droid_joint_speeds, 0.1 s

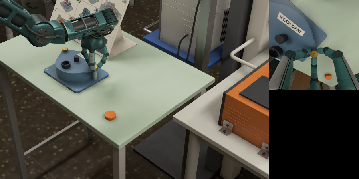R joints -1 36 55 38 -105 72, 541 76 957, 0 0 -100, 41 -91 0, 23, tips 0 -19 153, 17 10 152, -18 10 153. Torso joints 843. Base. Camera -87 -1269 1979, 41 68 -61, 86 -51 1

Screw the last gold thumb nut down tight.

[0.04, -0.15, 0.26, 0.12, 0.23, 0.48, 0.96, 0.000, 0.030, -0.009, -0.036, -0.018, -0.010, 0.035, -0.023, -0.018, 0.000, 0.000, 0.000, 0.00]
